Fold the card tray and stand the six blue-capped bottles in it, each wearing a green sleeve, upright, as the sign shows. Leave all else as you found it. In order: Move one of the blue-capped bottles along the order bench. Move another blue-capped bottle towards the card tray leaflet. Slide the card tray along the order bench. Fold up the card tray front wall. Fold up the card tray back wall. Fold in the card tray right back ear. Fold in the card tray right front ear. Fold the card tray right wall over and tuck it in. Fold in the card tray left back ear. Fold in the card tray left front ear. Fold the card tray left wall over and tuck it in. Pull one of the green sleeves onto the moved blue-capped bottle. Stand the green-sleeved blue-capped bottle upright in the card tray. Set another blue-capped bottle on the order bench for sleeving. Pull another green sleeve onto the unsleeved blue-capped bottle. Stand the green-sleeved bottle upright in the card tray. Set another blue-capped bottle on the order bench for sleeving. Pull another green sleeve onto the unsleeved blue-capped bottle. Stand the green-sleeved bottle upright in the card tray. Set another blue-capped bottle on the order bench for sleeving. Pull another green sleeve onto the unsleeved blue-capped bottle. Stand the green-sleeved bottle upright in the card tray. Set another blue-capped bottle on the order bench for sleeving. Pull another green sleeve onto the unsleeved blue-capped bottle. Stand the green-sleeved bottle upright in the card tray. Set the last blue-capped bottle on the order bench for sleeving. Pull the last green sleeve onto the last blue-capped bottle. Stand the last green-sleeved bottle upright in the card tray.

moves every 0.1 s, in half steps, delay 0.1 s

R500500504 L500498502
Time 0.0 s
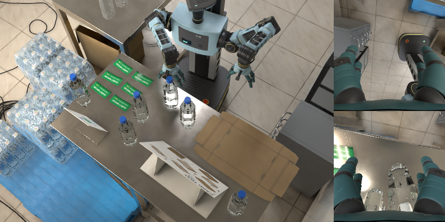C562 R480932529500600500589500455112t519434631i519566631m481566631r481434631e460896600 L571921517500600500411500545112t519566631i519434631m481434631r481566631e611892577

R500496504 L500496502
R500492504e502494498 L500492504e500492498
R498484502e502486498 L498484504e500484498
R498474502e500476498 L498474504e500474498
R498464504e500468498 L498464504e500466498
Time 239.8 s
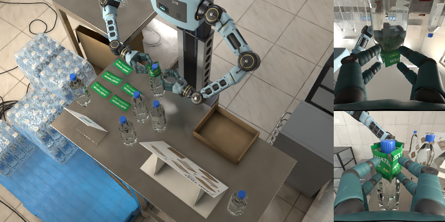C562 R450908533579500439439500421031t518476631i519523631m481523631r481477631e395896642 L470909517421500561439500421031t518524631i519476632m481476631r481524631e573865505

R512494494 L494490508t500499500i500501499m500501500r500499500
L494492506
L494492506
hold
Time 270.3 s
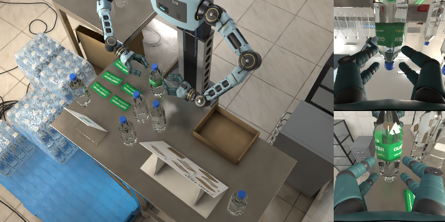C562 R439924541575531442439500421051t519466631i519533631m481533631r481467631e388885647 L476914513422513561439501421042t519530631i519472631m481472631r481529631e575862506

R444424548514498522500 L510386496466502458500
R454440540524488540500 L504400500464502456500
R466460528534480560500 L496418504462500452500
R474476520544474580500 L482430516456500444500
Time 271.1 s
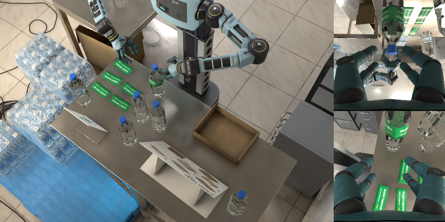C562 R426910552551580469454496412056t519464631i519536631m481536631r481464631e378867643 L474888516448573544437502422044t519530631i519470631m481470631r481530631e578850506

R476488510546468596500e500470348 L430466548434496426500
R480492514528440574500 L436480548440498432500
R486496516512408548500 L448492544448498442500
R490500518504380524500 L466498534464498462500
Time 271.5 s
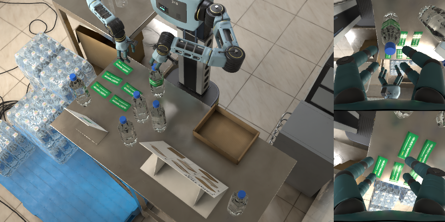C562 R422910554509599496472499404056t519464631i519536631m481536631r481464631e378864622 L464883522483597516439502421044t519530631i519470631m481470631r481530631e546841493

R494504520502368510500 L482500522478500478500
R496506518500362504500 L494500510490500492500
R496506516500362502500
R496508516500362500500
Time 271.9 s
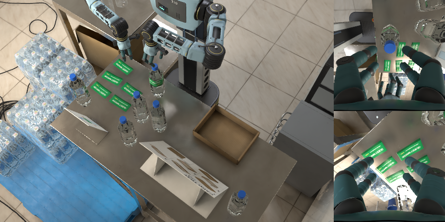C562 R420910557500600500537500407056t519464631i519536631m481536631r481464631e377862620 L459883526500600500439500421044t519530631i519470631m481470631r481530631e529836494

R494502518502362500500e494482516
R496474528502366500500e490474524
R498440540500370500500
R500412548500374500500
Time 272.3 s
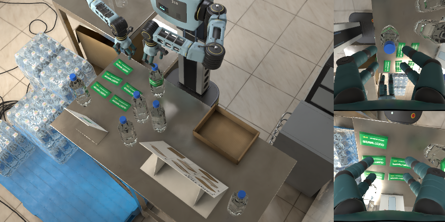C562 R419910560500600500590500456056t519464631i519536631m481536631r481464631e377860623 L460883526500600500439500421044t519530631i519470631m481470631r481530631e528836494

R502400552500376500500
R502396552500378502500
R502394552502378502500
R500394554502378502500
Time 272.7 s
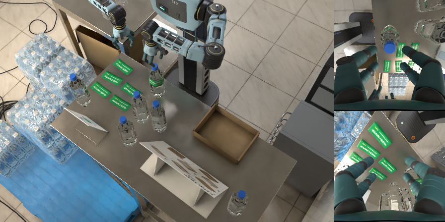C562 R418894568500600499596500529056t519464631i519536631m481536631r481464631e375852630 L460883526500600500439500421044t519530631i519470631m481470631r481530631e528836494

R500400552502384500500
R502426540502414500500
R502456524502448500500
hold
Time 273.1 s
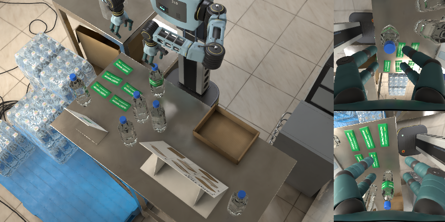C562 R418880575500600499565501576056t519464631i519536631m481536631r481464631e375848634 L460883526500600500439500421044t519530631i519470631m481470631r481530631e528836494

hold
hold
hold
hold
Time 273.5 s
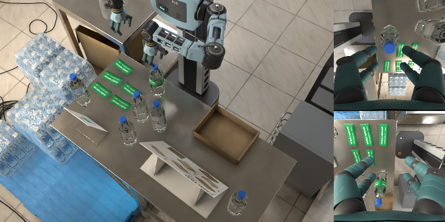C562 R418879576500600500561500580056t519464631i519536631m481536631r481464631e375847634 L460883526500600500439500421044t519530631i519470631m481470631r481530631e528836494

hold
R504498502 L504498502
hold
L504500500
L504500500
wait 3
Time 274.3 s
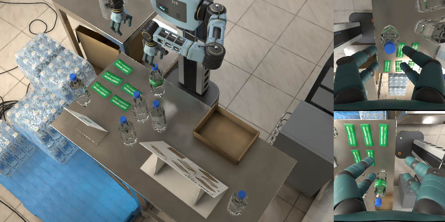C562 R418879576500600500561500580056t519464631i519536631m481536631r481464631e375847634 L460883526500600500439500421044t519530631i519470631m481470631r481530631e529836494

L500532502t500496500i500505500m500505500r500495500
L498564504
L498576504t500496500m500504500
L500570504t500497500i500505499m500505499r500495499
L502556502t500491498i500513496m500514496r500486496
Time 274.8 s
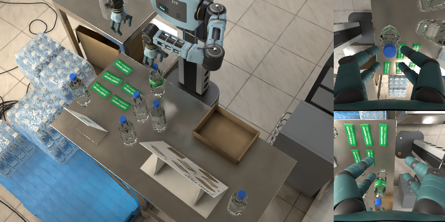C562 R418879576500600500561500580056t519464631i519536631m481536631r481464631e375847634 L459891526500600500439500421036t519526631i519475631m481475631r481525631e528840493

L502548502t500498500i500504499m500505499r500495499
L502534502t500501501i500496501m500496501r500504501
hold
hold
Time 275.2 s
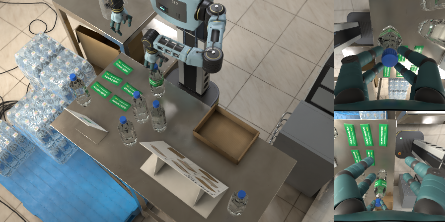C562 R418879576500600500561500580056t519464631i519536631m481536631r481464631e375847634 L459898526500600500439500421027t519523630i519480629m481481630r481519630e528842493

Lt500495500i500503501m500504501r500496501
Lm500504500r500495500
Lt500495500m500505500r500495500
Lt500495500i500505500m500505500r500495500
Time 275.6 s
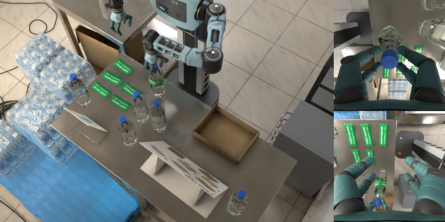C562 R418879576500600500561500580056t519464631i519536631m481536631r481464631e375847634 L459899526500600500439500421025t519520631i519479631m481479631r481520631e528843493

Lt500495500i500505500m500505500r500495500
Lt500495500i500505500m500505500r500495500
Lt500495500i500505500m500505500r500495500
Lt500495500i500505500m500505500r500495500
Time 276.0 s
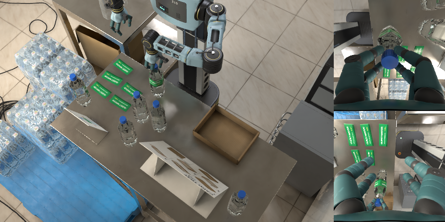C562 R418879576500600500561500580056t519464631i519536631m481536631r481464631e375847634 L459899526500600500439500421014t519514631i519484631m481485631r481515631e528843493

Lt500495500i500505500m500505500r500499500
Lt500499500i500505500m500501500
Lt500501500i500505500
Lt500493497i500509496m500511496r500488496
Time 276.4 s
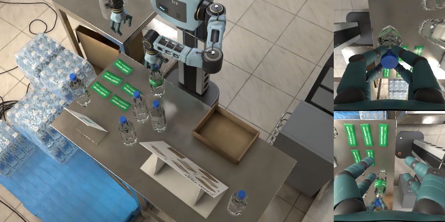C562 R418879576500600500561500580056t519464631i519536631m481536631r481464631e375847634 L459899526500600500439500421007t519511632i519489632m481487632r481514632e528843493

Lt500480490i500525485m500529484r500471484
Lt500470481i500537470m500541469r500458469
Lt499473481i500538467m500542465r500457465
Lt499480487i500532476m500535474r500464474
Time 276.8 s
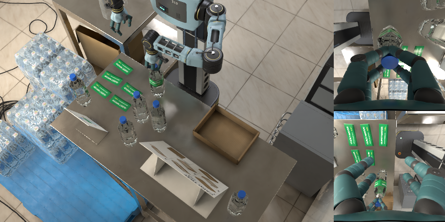C562 R418879576500600500561500580056t519464631i519536631m481536631r481464631e375847634 L459899526500600500439500421000t520504628i519494629m481493630r481509630e528843493

Lt498481488i500531477m500531477r500466476
Lt498478486i500534473m500534473r500463472
Lt498476483i500537468m500537468r500460467
hold
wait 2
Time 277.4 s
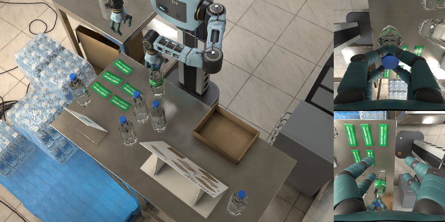C562 R418879576500600500561500580056t519464631i519536631m481536631r481464631e375847634 L459899526500600500439500421000t520504628i519494629m481494629r481509630e528843493

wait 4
L504496500
hold
hold
hold
L502478502
L502460502
L502442502
L504434502500500500500
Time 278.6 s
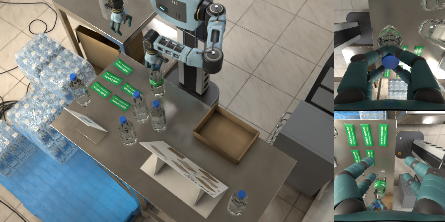C562 R418879575500600500561500580056t519464631i519536631m481536631r481464631e375847634 L459897526500600500439500421000t521504628i519494629m481495629r481509630e528841493

L508424496
L516422488
L532426472
L548434458
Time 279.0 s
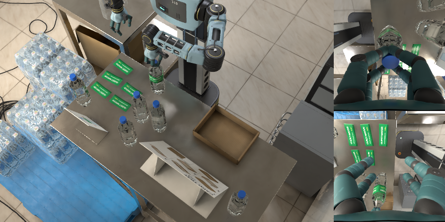C562 R418879576500600500561500580056t519464631i519536631m481536631r481464631e375847634 L460887525500600500439500421000t521504628i519494629m481495629r481509630e529838493

L566444442
L578452432
L588460422e604500508
Re502494502 L596468416e610506514
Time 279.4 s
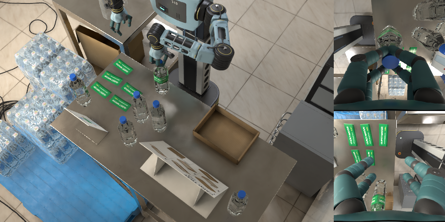C562 R418879576500600500561500580056t519464631i519536631m481536631r481464631e375847634 L468879517499600500439500421000t521504628i519494629m481495629r481509630e540837493

L602474408e612510522
L606480404500500498500e610514528
L610484400e606518534
L614486396e602518540
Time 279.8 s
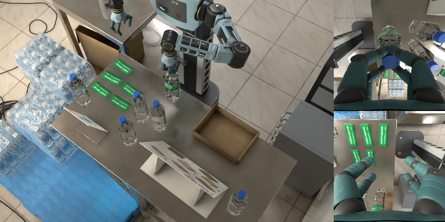C562 R418879575500600500561500580056t519464631i519536631m481536631r481464631e375847634 L483875503499600500439500421000t521504628i519494629m481495629r481509630e558838496

L616490394
L618492394
L618494392
L618496392500500500500
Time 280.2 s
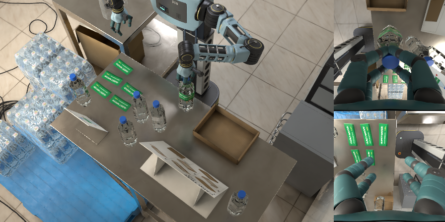C562 R419879575500600500561500580056t519464631i519536631m481536631r481464631e375847634 L503874484500600501439500421000t521504628i519494629m481495629r481509630e575842504

L618498392
L616500394
L616502398
L612502400
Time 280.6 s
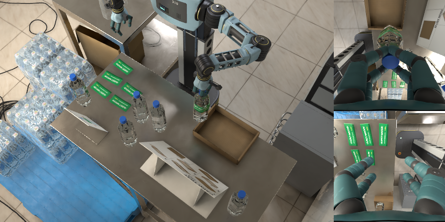C562 R419879575500600500561500580056t519464631i519536631m481536631r481464631e375847634 L519875469499600501439501421000t521504628i519494629m481495629r481509630e581844508

L608504404
L604504406
L598504410
L594504416
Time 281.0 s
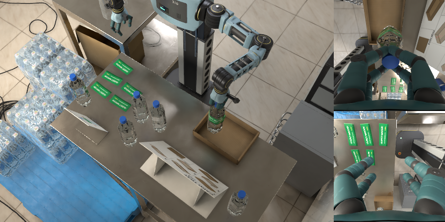C562 R419879575500600500561500580056t519464631i519536631m481536631r481464631e375847634 L538877452499600502439501421000t521504628i519494629m481495629r481509630e582844510

L586504422
L580504430
L570504438
L560506448
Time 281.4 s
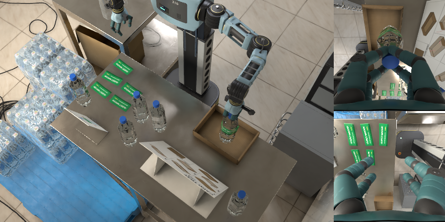C562 R419879575500600500561500580056t519464631i519536631m481536631r481464631e375847634 L550878441499600502439501421000t521504628i519494629m481495629r481509630e580844508

L540504466
L522504484
L508516496
L502534502
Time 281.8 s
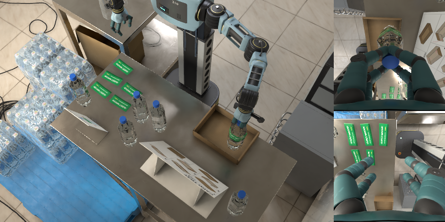C562 R419879575500600500561500580056t519464631i519536631m481536631r481464631e375847634 L558880433500600501439501421000t521504628i519494629m481495629r481509630e577844505

L500550504498500500500
L500558504
L502550502
L502540498
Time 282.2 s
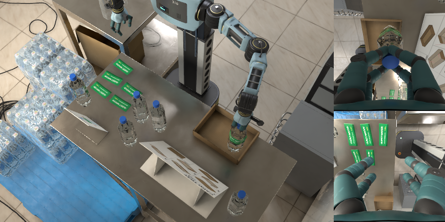C562 R419879575500600500561500580056t519464631i519536631m481536631r481464631e375847634 L558888433500600501439501421000t521504628i519494629m481495629r481509630e578846506

L504530496
L504526494
L502520498e492498494
L500514500e494498496
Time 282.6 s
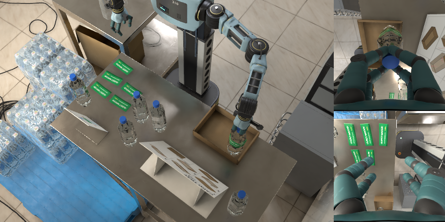C562 R419879575500600500561500580056t519464631i519536631m481536631r481464631e375847634 L559895432500600501439500421000t521504628i519494629m481495629r481509630e578847506

Re502498498 L500506504e496496498
L500504504
hold
L500496506
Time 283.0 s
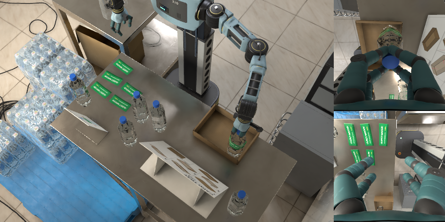C562 R419879575500600500561500580056t519464631i519536631m481536631r481464631e375846634 L559898431500600500439500421000t521504628i519494629m481495629r481509630e578846506

hold
hold
hold
L500492504
hold
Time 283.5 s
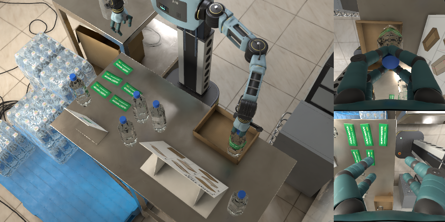C562 R419879575500600500561500580056t519464631i519536631m481536631r481464631e375846634 L559898431500600500439500421000t521504628i519494629m481495629r481509630e578847506

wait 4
Lt498477483
Lt498478483i500536468
hold
Li500535468
Lt498479484
Li500534469
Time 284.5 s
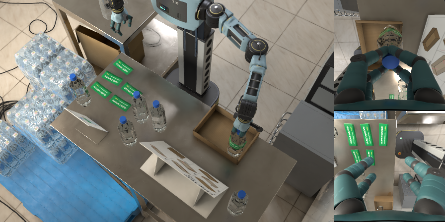C562 R419879575500600500561500580056t519464631i519536631m481536631r481464631e375846634 L559898431500600500439500421000t521504627i519494629m481496629r481509630e578846506

L500496506t499480484i500533469
Lt499488490i500525479m500527479r500468477
Lt499507500i500502496m500505495r500491494
Lt499522504i500482503m500483502r500512501
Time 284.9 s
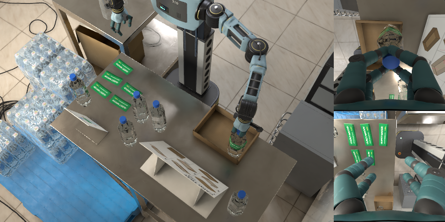C562 R419879575500600500561500580056t519464631i519536631m481536631r481464631e375846634 L559899431500600500439500421000t521504626i519493627m481497628r481508629e578847506

Lt499525505i500477504m500479503r500516502
Lt498523505i500478505m500478504r500516502
Lt497515503i500491502m500489502r500510501
Li500498500m500498500r500503500
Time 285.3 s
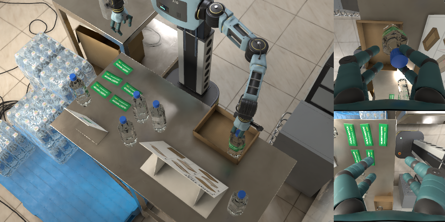C562 R419879576500600500561500580056t519464631i519536631m481536631r481464631e375846634 L559898432500600500439500421041t521529631i519472632m481476631r481526631e578846506

Lt498494498i500510497m500510497r500489497
Lt499480494i500525491m500524491r500473491
L500498504t500498499i500501500m500499500r500499500
Lt500501501i500500501m500497502r500502501
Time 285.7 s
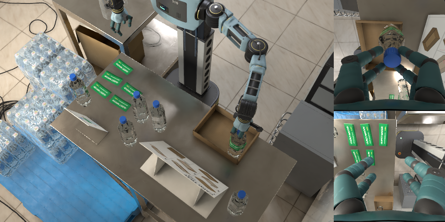C562 R419879575500600500561500580056t519464631i519536631m481536631r481464631e375846634 L559898431500600500439500421018t518520629i519486627m481489627r481511628e578847506

Lt500495499i500508498m500508498r500492497
Lt500499501i500494502m500492502r500507502
Li500493502m500491502
Lt500503502
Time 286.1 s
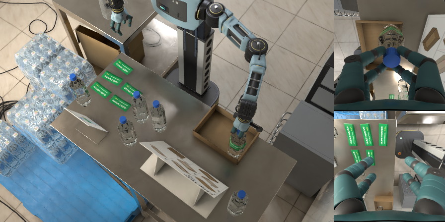C562 R419879575500600500561500580056t519464631i519536631m481536631r481464631e375846634 L559898431500600500439500421025t519523630i519481630m481482630r481517630e578847506

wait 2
Lt500499500
hold
L496498504
L496498506
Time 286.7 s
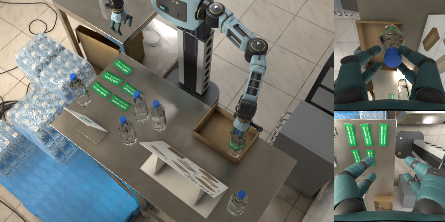C562 R419879575500600500561500580056t519464631i519536631m481536631r481464631e375846634 L559898431500600500439500421030t519524631i519477631m481477631r481523631e578847506

hold
Lt500499499
hold
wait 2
L500478504t500505500i500495500m500495500r500505500
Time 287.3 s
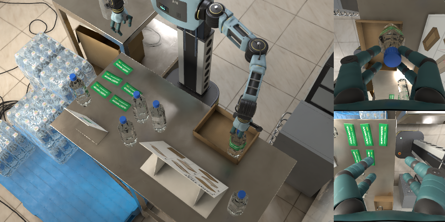C562 R419879575500600500561500580056t519464631i519536631m481536631r481464631e375846634 L559898431500600500439500421030t519523631i519477631m481477631r481523631e578847506

L502456502t500506500
L502438502t500506500
L502432500500498500500t500505500i500494500m500494500r500506500
L500442500500486504500t500515500i500484500m500484500r500517500
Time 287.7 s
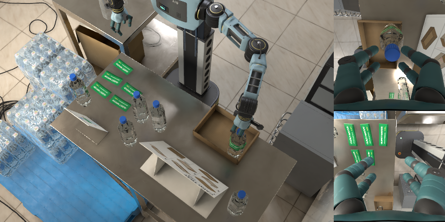C562 R419879576500600500561500580056t519464631i519536631m481536631r481464631e375846634 L559892431500600500439500421041t519529631i519472631m481472631r481527631e578846506

L498454500498470510500t500526500i500473500m500473500r500527500
L492462500498452516500t500525500i500473500m500473500r500527500
L488466500496440520500r500518499
L480466496496430524500
